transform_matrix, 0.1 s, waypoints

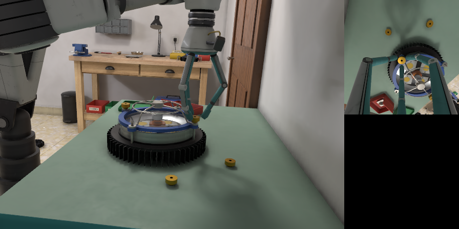R 634 -257 108, 0 0 -100, -100 5 0, 29, tips 0 -21 199, 18 11 200, -18 11 199. Base. Camera 612 -910 294, -5 96 -28, 100 7 4
matrix: -0.052 -0.999 0.004 0.634 -0.999 0.052 -0.001 -0.257 0.001 -0.004 -1.000 0.108; gripper: 0.029; thumb: 0.000 -0.021 0.199; index: 0.018 0.011 0.200; middle: -0.018 0.011 0.199
base: 0.000 0.000 0.000

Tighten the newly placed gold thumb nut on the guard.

matrix: 0.339 -0.941 0.004 0.634 -0.941 -0.339 0.000 -0.257 0.001 -0.004 -1.000 0.103; gripper: 0.018; thumb: 0.000 -0.015 0.199; index: 0.013 0.008 0.200; middle: -0.014 0.008 0.199
base: 0.001 0.000 0.000
